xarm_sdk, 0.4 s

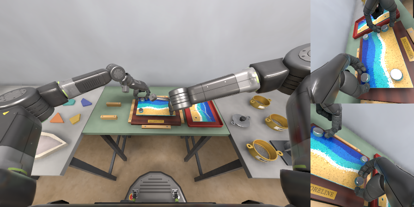R 446 -90 67, 0 -1 -100, 99 -17 0, 32, tips 15 23 124, 24 70 126, 6 70 125, -10 41 61, -21 40 56. L 536 80 66, 0 1 -100, -39 92 1, 32, tips 15 -23 125, 24 -71 126, 7 -70 126, -10 -40 62, -22 -40 55. Base. Head 0 46. Camera 93 1 521, 66 0 -75, 0 -100 0
right.set_servo_cartesian([445.9, -89.9, 66.6, -179.9, 0.6, 80.4])
right.set_gripper_position(281)
right.move_thumb(15.2, 23.2, 124.2)
right.move_index(23.6, 70.3, 125.8)
right.move_middle(5.6, 69.6, 124.8)
right.move_ring(-9.8, 41.1, 60.9)
right.move_little(-21.4, 39.9, 55.7)
left.set_servo_cartesian([535.6, 80.4, 66.4, 179.6, 0.3, -157.3])
left.set_gripper_position(283)
left.move_thumb(14.7, -23.5, 124.6)
left.move_index(23.7, -70.7, 125.7)
left.move_middle(6.6, -70.2, 125.7)
left.move_ring(-9.9, -40.2, 61.8)
left.move_little(-21.8, -39.8, 55.4)
base.move(0.0, 0.0, 0.0)
head.move(0.0, 46.2)

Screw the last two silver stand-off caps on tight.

right.set_servo_cartesian([446.7, -90.5, 66.4, -179.9, 0.0, 118.0])
right.set_gripper_position(279)
right.move_thumb(15.2, 23.7, 124.7)
right.move_index(23.6, 70.4, 125.8)
right.move_middle(6.6, 69.6, 124.8)
right.move_ring(-9.8, 39.7, 64.5)
right.move_little(-21.4, 38.9, 59.7)
left.set_servo_cartesian([535.6, 79.7, 66.0, 180.1, -0.3, -119.5])
left.set_gripper_position(284)
left.move_thumb(14.9, -23.5, 124.7)
left.move_index(23.5, -70.3, 125.7)
left.move_middle(6.6, -70.3, 125.7)
left.move_ring(-9.8, -40.2, 64.3)
left.move_little(-20.9, -39.5, 58.6)
base.move(0.2, 0.0, 0.0)
